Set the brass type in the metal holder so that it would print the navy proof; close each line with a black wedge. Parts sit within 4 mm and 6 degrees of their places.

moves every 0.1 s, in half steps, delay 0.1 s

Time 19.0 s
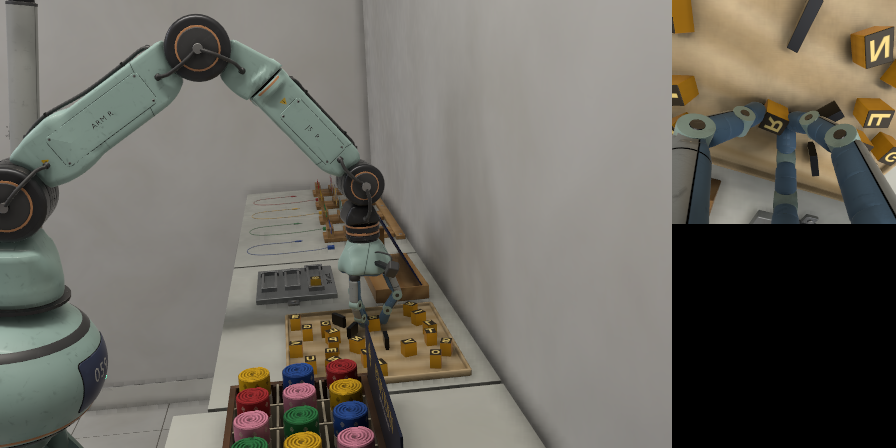C514 R510625553500600500400500500015t500474647i507506648m493506648e449501541

hold
R500488500
R500474502500502500500
R499458508500512500500
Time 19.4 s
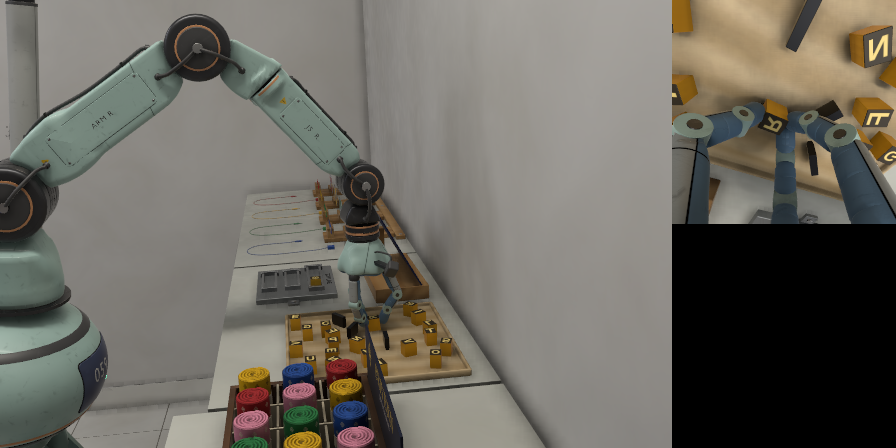C514 R510622554500600500400500501015t500473646i507506648m493506648e448500541

R495450519500526500500
R485464538500552500500
R479486553502576500500
R477498563502592500500
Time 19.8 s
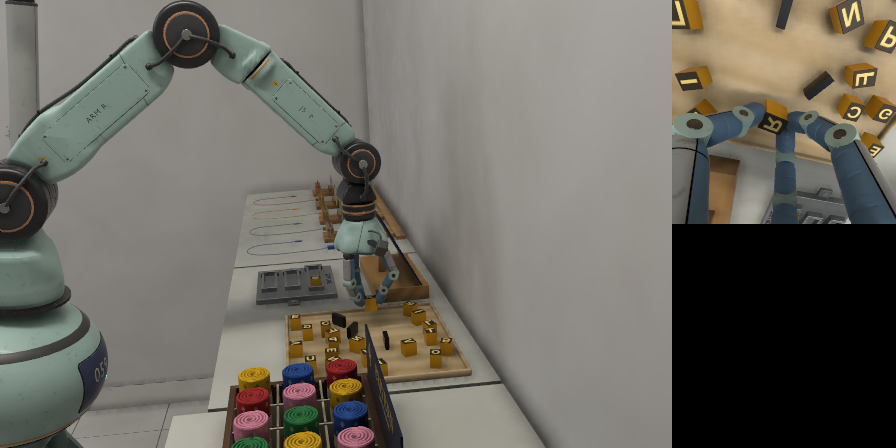C514 R508615559500600500404500529015t500473646i507506648m493506648e444495544

R475500567500598500500
R474500569500600502500
R474500569502600502500
R475500567502598500500
